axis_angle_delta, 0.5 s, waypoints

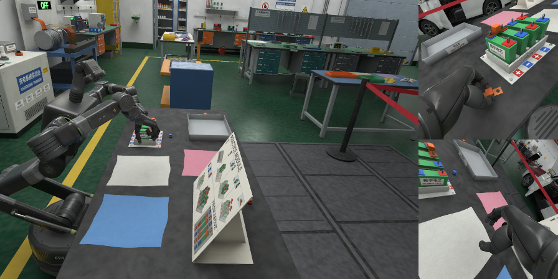R 500 -260 964, 0 0 -100, 82 57 0, 49, tips 14 15 124, 24 79 125, 6 79 125, -10 40 66, -22 39 60. L 378 238 817, -11 -36 -93, -96 29 0, 6, tips 15 -31 124, 15 -61 125, 6 -43 67, -10 -40 59, -21 -40 54. Base. Camera 675 -1367 1513, 9 90 -44, 100 -6 8

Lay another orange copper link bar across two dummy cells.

right position: 0.0 0.0 0.0; gripper: 4.9; thumb: 0.0 0.1 0.0; index: 0.0 0.0 0.0; middle: 0.0 0.0 0.0; little: 0.0 0.0 0.0
left position: 0.0 0.0 3.5; rotation: 0.72 0.33 -0.62 0.4; gripper: 0.0; thumb: 0.1 -1.1 -0.2; index: 0.2 1.0 -0.3; middle: 0.0 -0.1 -0.4; ring: -0.1 -0.2 -0.2; little: 0.0 -0.2 -0.3
